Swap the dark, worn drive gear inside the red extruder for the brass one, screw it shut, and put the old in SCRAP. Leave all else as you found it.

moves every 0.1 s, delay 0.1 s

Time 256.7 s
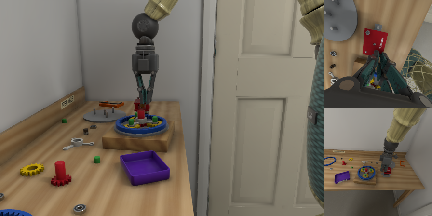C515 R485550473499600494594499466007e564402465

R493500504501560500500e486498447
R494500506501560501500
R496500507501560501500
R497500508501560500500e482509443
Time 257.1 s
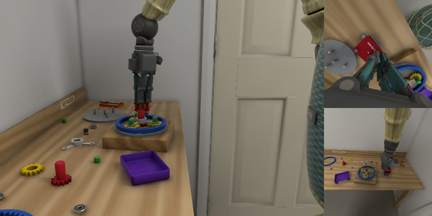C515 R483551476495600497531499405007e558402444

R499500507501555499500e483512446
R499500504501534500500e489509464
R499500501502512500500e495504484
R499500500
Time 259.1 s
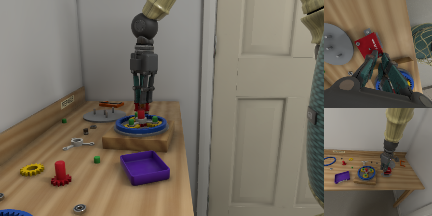C515 R484550474497600496574500433014e562401455

hold
hold
hold
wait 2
R498500502500517500500
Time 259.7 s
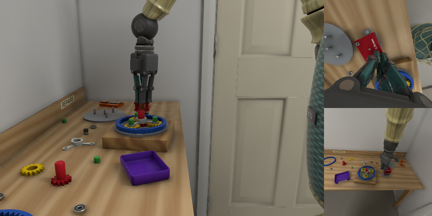C515 R484550474497600496574500433007e561401456

R497500503500534500500
R497500504501540500500
R498500504501538500500e490504464
R499500502501524500500e494503478
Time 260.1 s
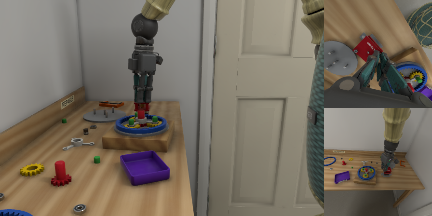C515 R483550475495600497543499410007e558402446

hold
hold
R500500499500492500510
R501499497500481500507
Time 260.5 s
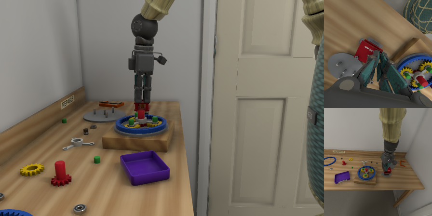C515 R483550476495600499523500403007e557402440

R502499495500463500500
R504500494500448500500
R506500495500441500500e516498555
R506500496499444500500
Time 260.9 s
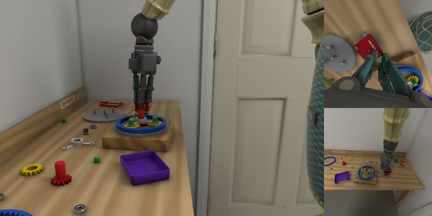C515 R484550474497600497575500434014e562401458

R504500498499465500500
R501500499500488500500
hold
R500500499
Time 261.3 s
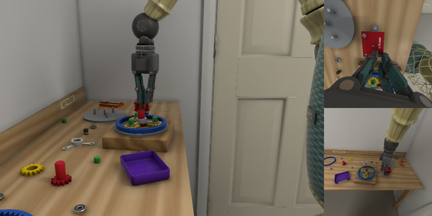C515 R485550473498600495596500472014e565401466

hold
hold
R500500499500500500487
hold
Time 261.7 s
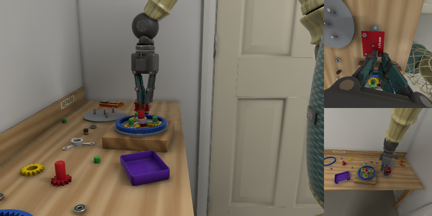C515 R486550473498600495596500471014e565401466

hold
hold
hold
hold
R498500501500514500500
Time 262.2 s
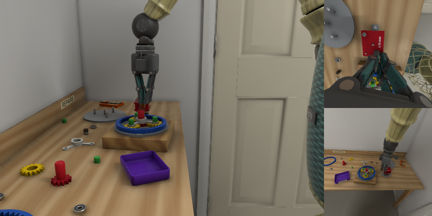C515 R486550473498600495596500471007e565401466

R497500502500527500500
R497500502500532500500
R497500503501531500500e492499473
R498500502501520500500
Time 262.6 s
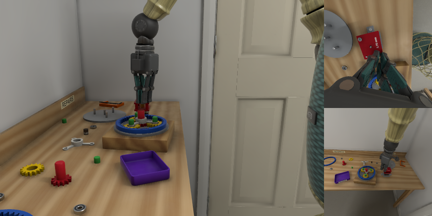C515 R484550474497600495582500443007e563401459

hold
hold
R501500500500501500512
hold
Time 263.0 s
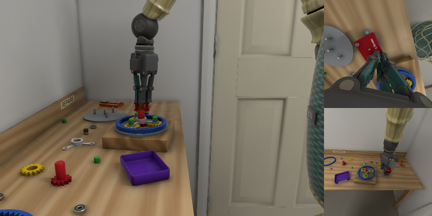C515 R484550474496600496571500430007e561401455

hold
hold
hold
hold
R500497500
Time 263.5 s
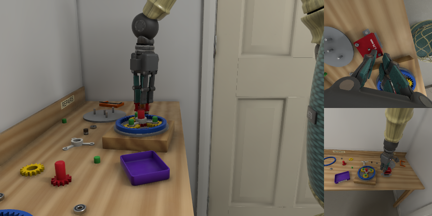C515 R484550474496600496571500429019e561401454

R499493500500498500500
R499490501500493499500
R498491503500485499500
R495495508501469499500
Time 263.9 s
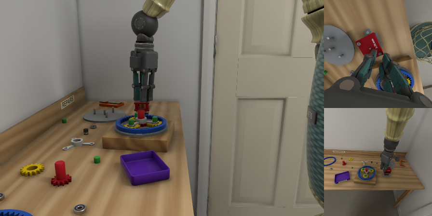C515 R484548474497600496574500433019e563400455

R493498511502454499500
R492500512502447500500e505509545
R492500513503446500500e506511548
R493500513503446500500
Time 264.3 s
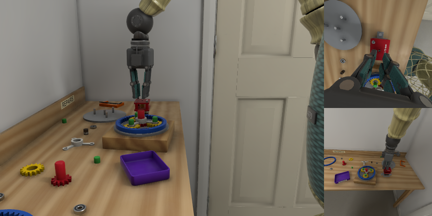C515 R481547479500600498600500497019e565403475

R492500512502447501500
R491500512502447502500
R492500512502446502500e510518548
R492500512502446502500e511522551
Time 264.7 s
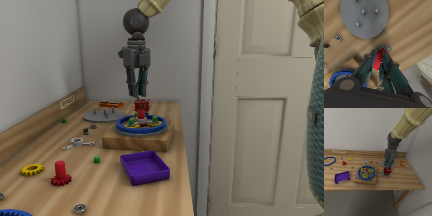C515 R477547485499600501572500570019e569410494

R492500512501450502500e512524548
R495503508501463502500e507519534
R497507504501478501500
R499508501500491501500
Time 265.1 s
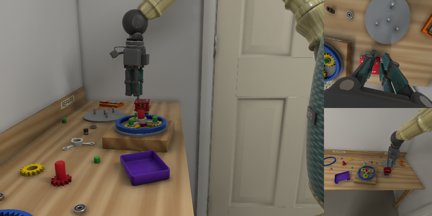C515 R475547489495600501519500598019e572417508

R500507499500497500500
R501504499500500500500
hold
hold
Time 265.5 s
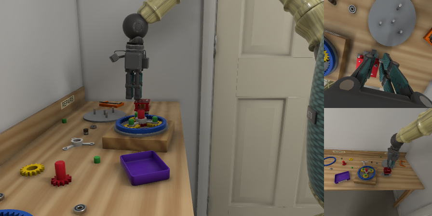C515 R475550489495600500510500599019e571419510

R500500500
R500500500500501500481
R500500500500506500500
R500499501500514500500
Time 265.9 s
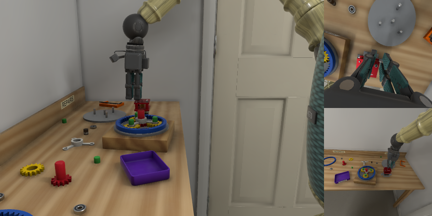C515 R475550489495600500511500599019e571419510

R501499503500532500500
R503499505500550500500e490480459
R504499505501558500500e487479451
R506499504501560499500e485481448
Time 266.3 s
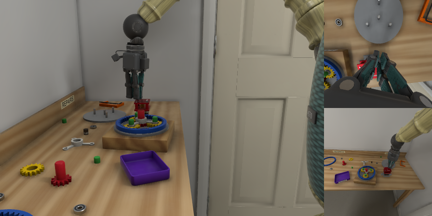C515 R475550491495600502554501584007e568413499

R507499503500560499500
R507499501500560499500
R507499500501560499500e483491446
R507499498501560499500e483494448
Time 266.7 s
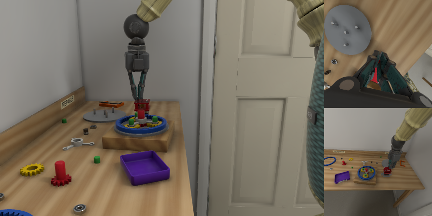C515 R478550493499600504600500510007e562407478

R507499496501560500500e483497449
R506499495501560500500e483500450
R504499494500560499500e483504451
R503499493500559499500e483507452
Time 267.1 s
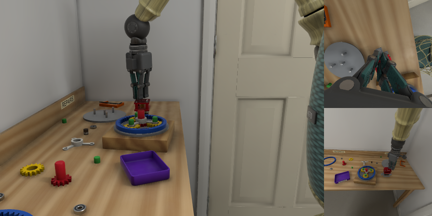C515 R481550491503600503570500428007e555405457

R501499492501559500500e483509453
R500499493501556500500
R499499495500535500500
R499499498500512500500
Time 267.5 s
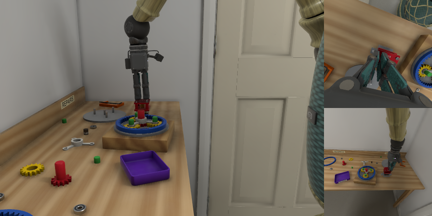C515 R482550488505600499490500401007e548409437

hold
hold
R500499501500491500510
R500499502500480500507
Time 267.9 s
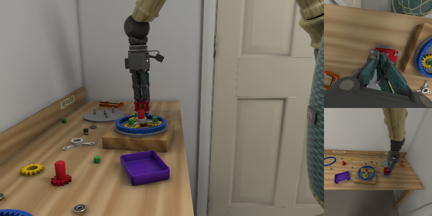C515 R482550488506600499479500402007e547409434

R500500505500463500500
R499500506500448500500e515491541
R498500507500441500500e518491549
R497500507500440500500
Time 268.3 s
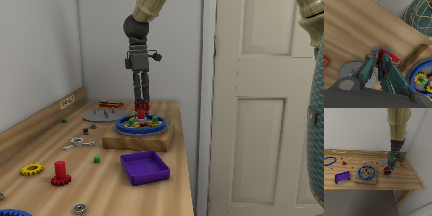C515 R481550490506600502529500404014e551407445

R495500505499440500500
R493499503499440500500
R493500502500440500500e517503550
R493500500500440500500e517506551
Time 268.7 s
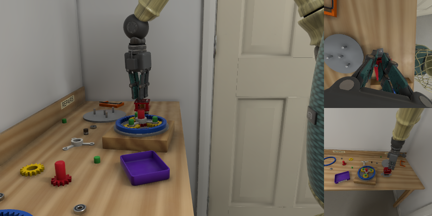C515 R479550492502600505593499464014e558405465

R493500499500440500500e516509552
R493500498500440500500e516512552
R494500496500441500500e515516552
R495500494499441500500
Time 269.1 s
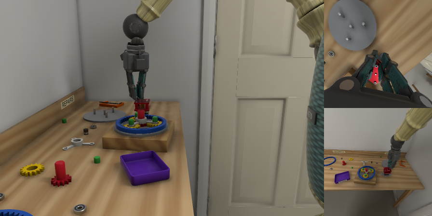C515 R476550492498600505586499550014e565409487

R496500493499440500500
R498500493500440500500e513526549
R500500492500440500500e513529547
R501500492500441500500e511531544
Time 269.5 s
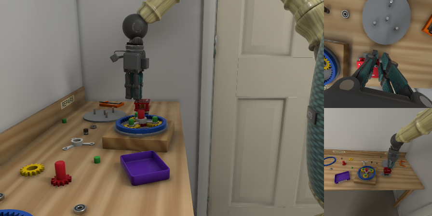C515 R474550489495600501515500599014e571419509

R502500493500442500500e510531540
R503500494500445500500e508529534
R503500496500464500500
hold
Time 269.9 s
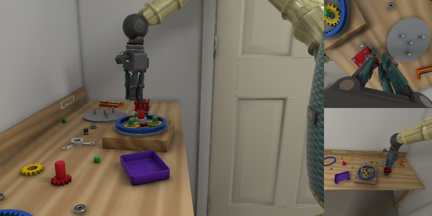C515 R475550487496600497435500576014e575432526

R500499499500498500500
R500500499
R500500500499501500486
R500500500499508500500
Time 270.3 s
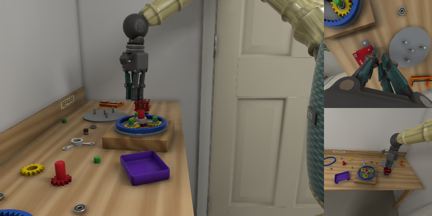C515 R476550486496600496426500567014e575433528

R499500500500517500500
R498499502501533500500
R497499504500549500500e493475471
R498499506500557500500e491473465
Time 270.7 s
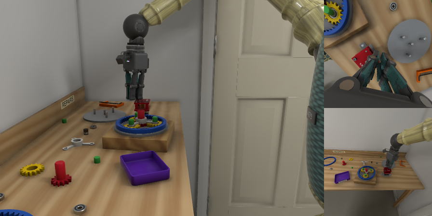C515 R475550487495600497455500589007e573426520

R500499506500559500500e489471458
R501499506501560499500e488470452
R503499506501560499500
R504499505501560499500
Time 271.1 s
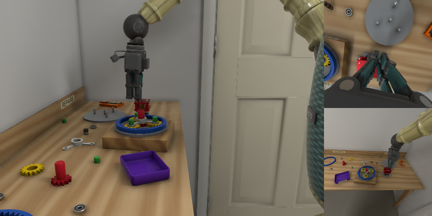C515 R475550490495600501530501595007e570417507

R506499504501560500500e485479446
R507499503501560499500
R507499501500560499500
R508499500500560499500e483490447
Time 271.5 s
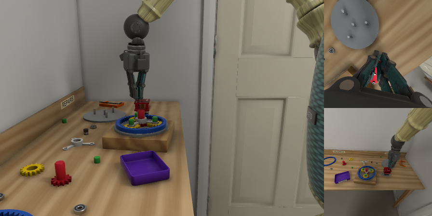C515 R477550492498600504593501536007e564408485

R508499498501559499500e484493449
R507499496501560499500e484496449
R507499495501560499500e483499450
R506499493500560499500
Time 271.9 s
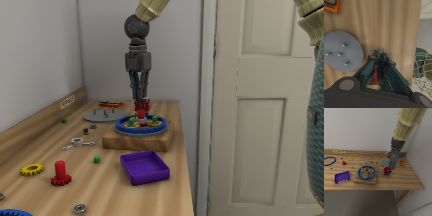C515 R480551492503600504580500440007e556405458

R504499493500559499500
R503499492500559499500e483508452
R501499491501558499500e484510455
R500499494501540500500e489507468
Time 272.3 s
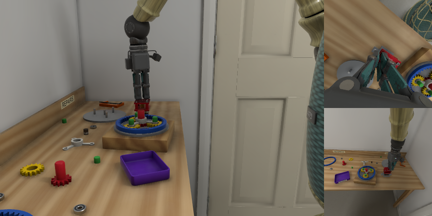C515 R482551489505600500515499401007e550407443

R500499497500516500500
hold
hold
hold
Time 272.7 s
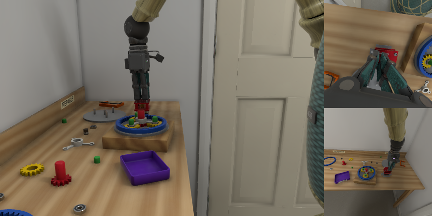C515 R482551488505600499479500402007e547409435

R501499500500491500510
R501499501500480500507
R500499504500463500500
R499500507500448500500e515492540
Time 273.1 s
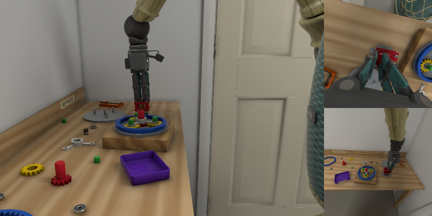C515 R482550488505600499492500400017e548408438

R497500507500441500500e517492548
R497500507500440500500e517495548
R495500505500440500500e516498548
R494500503500440500500
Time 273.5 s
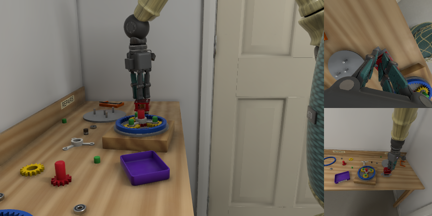C515 R481550491504600504568500427014e555405456

R493500502500440500500
R493500501500440500500e516507551
R492500499499440500500
R493500498499440500500
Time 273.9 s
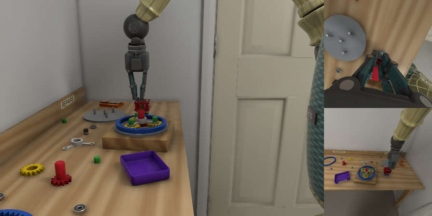C515 R478550492500600506600499508014e561406477

R494500496500441500500e515516551
R495500493500440500500e515520552
R496500493500440500500e514524551
R498500493500440500500e513527550
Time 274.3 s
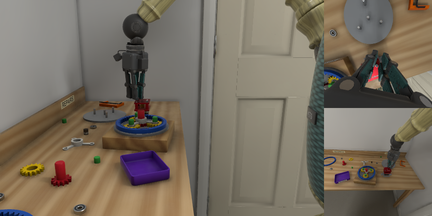C515 R475550490496600503556500583014e568413499

R500500492500440500500e512529547
R501500492499441500500e511531544
R502500493499442500500e509531539
R503500494500445500500e507529534
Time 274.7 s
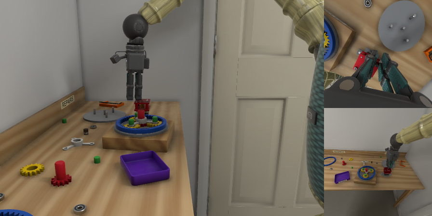C515 R475550487495600499471500596014e573426519

R503500496500464500500e504519520
R501500498500486500500
R500500499
hold
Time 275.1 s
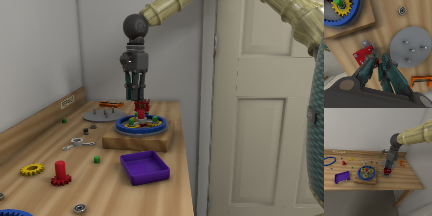C515 R476550486497600496426500567014e575434528

R500500499500501500486
R500500500500508500500
R499500501500518500500
R498499502500534500500
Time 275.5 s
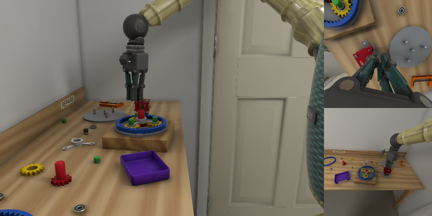C515 R476550486496600496429500570007e575433527

R498499504500548500500e494477473
R499500505500557500500e493473466
R500500506500560500500e490470458
R502500506500561499500e488469452
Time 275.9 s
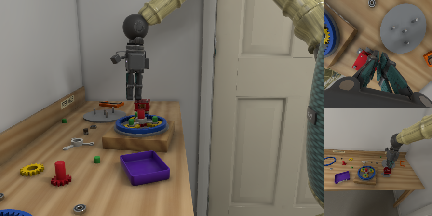C515 R474550489494600499496501600007e572421512

R503500506501561499500e486471449
R505500505501561499500e486474447
R506500504500561500500e485478445
R507500502500561499500e485482445
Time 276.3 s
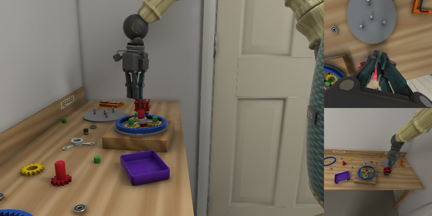C515 R475551491496600503568501574007e567412497

R508499501501561499500e483485445
R508499499501561499500e483488445
R508499497501561499500e483492447
R508499496500561499500
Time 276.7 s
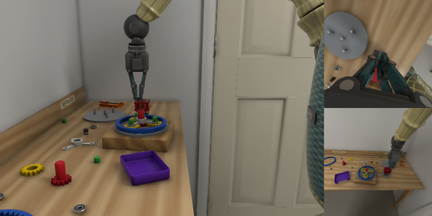C515 R478551493500600505600500493007e561406475

R507499494500560500500
R506499493501560500500
R504499492500561499500e483505451
R503499491500561499500e483508454
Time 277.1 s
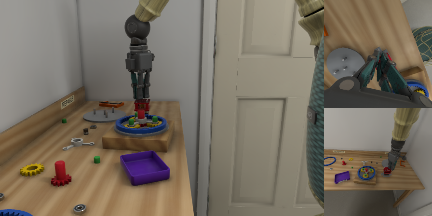C515 R481551491504600503557500418007e554405454

R501499491500559499500e484509455
R500499493500540499500
R500499496501516500500
R500499498500503500500
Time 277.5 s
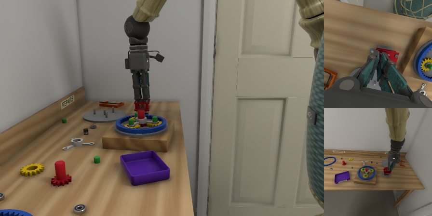C515 R482551488505600499481500402007e548409437

hold
hold
R501499500500493500510
R501499501500485500507
